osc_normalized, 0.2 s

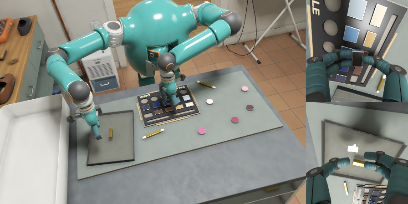R 554 -383 85, 0 0 -100, -99 -16 0, 27, tips 0 -23 129, 12 21 130, -12 22 130. L 461 -53 49, 0 1 -100, 97 22 0, 18, tips 0 19 129, 12 -16 130, -12 -16 130. Base. Camera 1187 -213 877, -67 8 -74, 22 97 -10

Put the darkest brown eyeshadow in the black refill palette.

[0.000, 0.000, 0.000, 0.000, 0.000, 0.000, 0.56, 0.000, 0.000, 0.000, 0.000, 0.000, 0.000, 0.000, 0.000, 0.000, 0.052, -0.307, -0.009, -0.003, 0.006, -0.148, 0.94, 0.000, 0.000, 0.000, 0.000, 0.000, 0.000, 0.000, 0.000, 0.000, 0.000, 0.000, 0.000]
